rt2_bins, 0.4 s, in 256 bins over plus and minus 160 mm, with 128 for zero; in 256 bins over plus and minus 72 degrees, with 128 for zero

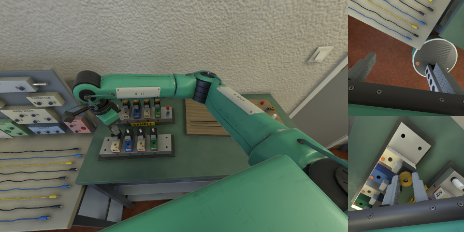R 505 92 120, 1 0 -100, 88 48 0, 23. L 382 448 290, 0 0 -100, 0 -100 0, 110. Base. Head -20 49. Camera 128 -25 561, 62 -23 -75, -34 -94 0

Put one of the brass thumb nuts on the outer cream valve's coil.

0 128 128 128 128 128 148 176 128 128 128 128 128 128 0 128 128 128 128 128
